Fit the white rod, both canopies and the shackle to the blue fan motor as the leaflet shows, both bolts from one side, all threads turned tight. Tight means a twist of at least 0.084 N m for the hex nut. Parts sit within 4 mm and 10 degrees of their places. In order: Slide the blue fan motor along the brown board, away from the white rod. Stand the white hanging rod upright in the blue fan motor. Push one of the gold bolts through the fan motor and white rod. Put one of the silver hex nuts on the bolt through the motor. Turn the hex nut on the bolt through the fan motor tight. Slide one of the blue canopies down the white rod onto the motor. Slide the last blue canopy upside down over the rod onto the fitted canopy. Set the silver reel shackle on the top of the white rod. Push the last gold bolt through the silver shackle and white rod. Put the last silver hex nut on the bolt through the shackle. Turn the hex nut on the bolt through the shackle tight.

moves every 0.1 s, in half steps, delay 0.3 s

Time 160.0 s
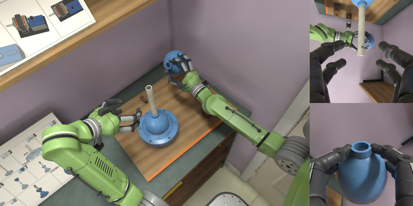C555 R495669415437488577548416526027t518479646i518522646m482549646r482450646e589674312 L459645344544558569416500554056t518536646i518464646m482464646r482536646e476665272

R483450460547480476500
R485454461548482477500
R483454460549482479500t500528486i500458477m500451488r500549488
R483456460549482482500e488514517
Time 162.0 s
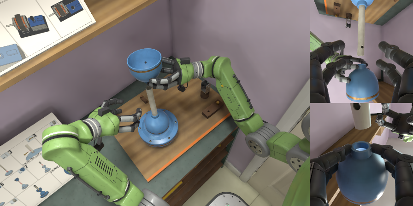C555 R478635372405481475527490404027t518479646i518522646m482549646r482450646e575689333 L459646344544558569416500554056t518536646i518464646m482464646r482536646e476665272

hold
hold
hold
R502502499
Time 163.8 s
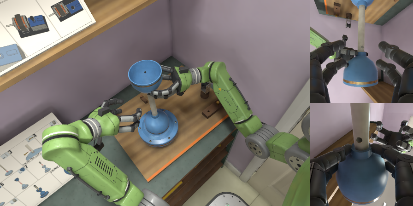C555 R477645370406482470531499405027t518479646i518522646m482549646r482450646e575691332 L459646344544558569416500554056t518536646i518464646m482464646r482536646e476665272

R503584500
R503586500
R502586499
R502582499
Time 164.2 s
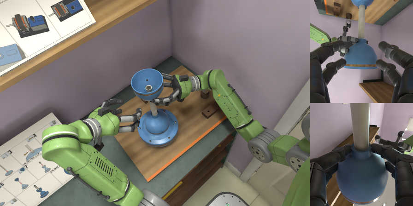C555 R477658370406482470531499405027t518479646i518522646m482549646r482450646e578694329 L459646344544558569416500554056t518536646i518464646m482464646r482536646e476665272

R502570499i500459479
R502554499
R502536499
R502522499
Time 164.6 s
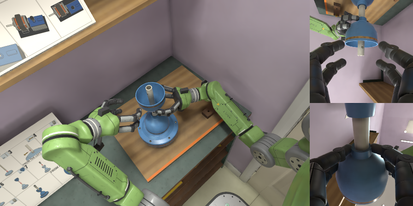C555 R477677370406482470531500405027t518479646i518522646m482550646r482450646e580697326 L459646344544558569416500554056t518536646i518464646m482464646r482536646e476665272

R503510498
hold
hold
hold
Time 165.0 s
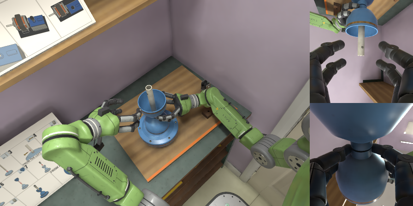C555 R477686370406482470531499405027t518479646i518522646m482550646r482450646e580698326 L459646344544558569416500554056t518536646i518464646m482464646r482536646e476665272

Rt500520491i500469486m500455490r500544491
Rt500507500i500483497m500472499r500527499
Rt500480506i500516506m500495504r500504504
Rt500458503i500540503m500516502r500482502
R500500500t500459501i500549499m500524499r500483500
Rt500470496i500537495r500483498
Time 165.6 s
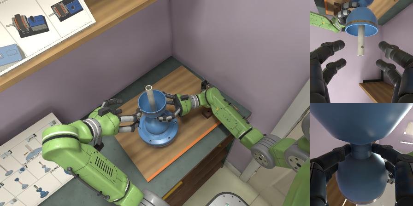C555 R477686370406482470531500405028t518478646i518522647m482550647r482450646e580698325 L459646344544558569416500554056t518536646i518464646m482464646r482536646e476665272

Rt500485496i500519495r500489497
Rt500492497
Rt500496499
Rt500496499
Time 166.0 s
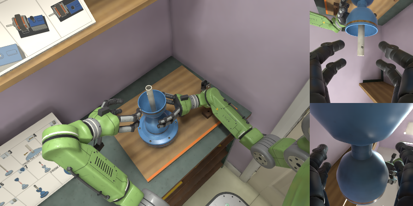C555 R477687370406482470531499405121t518432649i518569648m482572647r482431648e580698326 L459646344544558569416500554056t518536646i518464646m482464646r482536646e476665272

Rt500499500
R508498501
R522498505
R539498510
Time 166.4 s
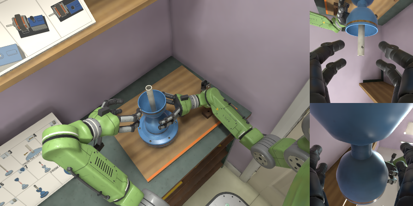C555 R477687370406482470531499405126t518425646i518573647m482573647r482426646e580698326 L459645344544558569416500554056t518536646i518464646m482464646r482536646e476665272

R554498516
R562498520
R563500519
R554498516492500496500t500506500i500494500m500495500r500506500
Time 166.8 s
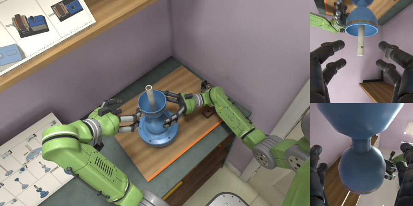C555 R483687372406482470531499405126t518426647i518574647m482573647r482426646e581698325 L459646344544558569416500554056t518536646i518464646m482464646r482536646e476665272

R541496513480500488500t500511500i500489500m500489500r500512500
R526494510470502478500t500511500i500488500m500489500r500512500
R511492507458504469500t500509500i500489500m500490500r500511500
R504490505450506468500t500506500i500489500m500490499r500512500
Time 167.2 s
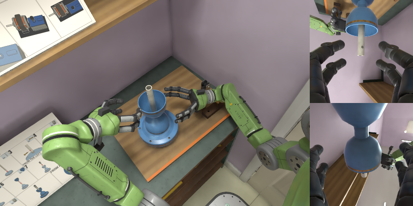C555 R495686376406483471530494405124t518430647i518570647m482570647r482430647e585698323 L459646344544558569416500554056t518536646i518464646m482464646r482536646e476665272

R503490508448508470500t500505500i500489500m500490500r500512500
R503490510448510470500t500506500i500489500m500490500r500512500e502486493
R504488512446512471500t500507499i500489497m500489498r500512495
R506488513446514471500t500508500i500489493m500489496r500512491
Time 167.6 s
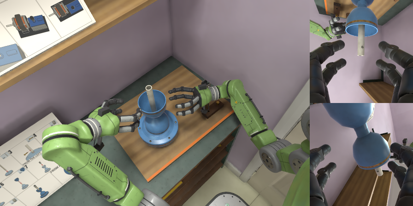C555 R497686378403496478522458412097t518441647i518555647m482556647r482446647e586698321 L459646344544558569416500554056t518536646i518464646m482464646r482536646e476665272

R507490512446518471500t500508500i500488487m500488490r500513486
R508486514448520472500t500509497i500488486m500487485r500511488
R508486517447520475500t500509494i500489491m500489489r500510493
R510486520447522478500t500509490i500489496m500490493r500510497
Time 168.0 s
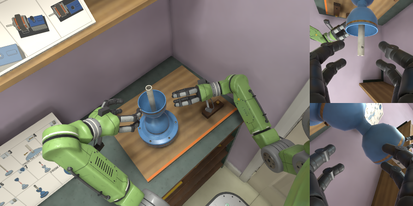C555 R498684381402511486501424435073t518450647i518540642m482542644r482462640e587695320 L459646344544558569416500554056t518536646i518464646m482464646r482536646e476665272

R512486521447526478500t500510487i500494499m500491498r500506499
R512484521448528480500t500511490i500495500m500494499r500505500
R512484521450530481500t500509494i500495500m500495500r500505500
R513484523450532481500t500509498m500496500r500504500
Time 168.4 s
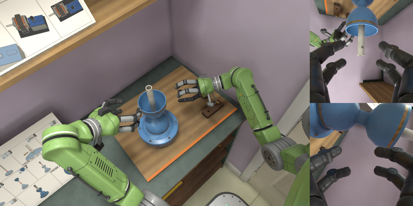C555 R500682386403525495477407472047t518463639i518526631m482527631r482475631e586692321 L459646344544558569416500554056t518536646i518464646m482464646r482536646e476665272

R513482526449532484500t500508500i500497500
R515482529450534486500t500505500
R518480529453538486500t500503500
R518478529453540486500t500500499i500497499m500497499r500503499
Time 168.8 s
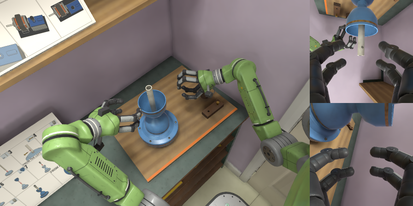C555 R503679391408539504462409516029t518475631i518521631m482521631r482480630e585688323 L459645344544558569416500554056t518536646i518464646m482464646r482536646e476665272

R518478529454540488500t500503498i500492497m500492497r500508497
R519478531456542489500t500501499i500498499m500498499r500501499
R519478534457544491500t500501501i500502501m500502501r500497501
R519476534460546491500
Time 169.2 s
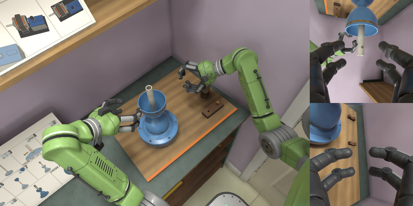C555 R506675399415551513464426557023t518479630i518519630m482519630r482482630e584683328 L459646344544558569416500554056t518536646i518464646m482464646r482536646e476665272

R522474534461548493500i500503501
R522474534462550494500
R523472535464550493500
R523472535465550494500
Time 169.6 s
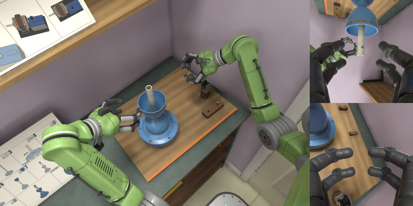C555 R510671406425562521484452586022t518481631i518518630m482518630r482481630e582676333 L459646344544558569416500554056t518536646i518464646m482464646r482536646e476665272

R524470537469552496500
R525470539472554497500e482468532
R525468539473556498500e479474537
R525468539474556500500
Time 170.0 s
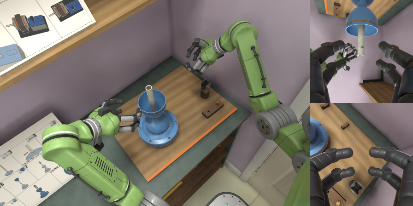C555 R516665415437572529518477596023t518480631i518519631m482519630r482481630e579667339 L459646344544558569416500554056t518536646i518464646m482464646r482536646e476665272

R527466537477556500500
R522472528484544500500e486470524
R511484511493522501500
hold
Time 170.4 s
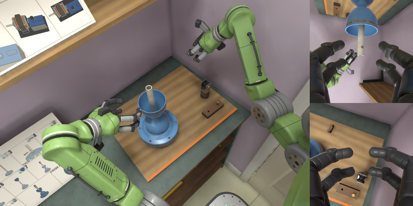C555 R521659424452580536555496583023t518481631i518519631m482519630r482481630e576659346 L459646344544558569416500554056t518536646i518464646m482464646r482536646e476665272

hold
hold
hold
hold
hold
